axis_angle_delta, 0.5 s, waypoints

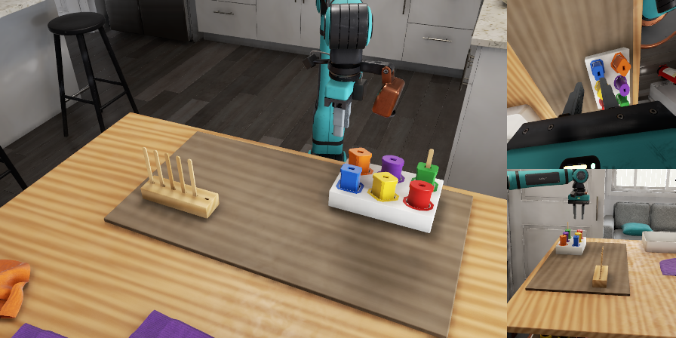R 470 260 1102, -1 1 -100, -98 -21 0, 30. Camera 1287 686 1652, -62 -52 -59, -62 78 -4

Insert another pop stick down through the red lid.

position: 13.7 -17.4 -1.0; rotation: -0.85 -0.52 -0.01 0.6
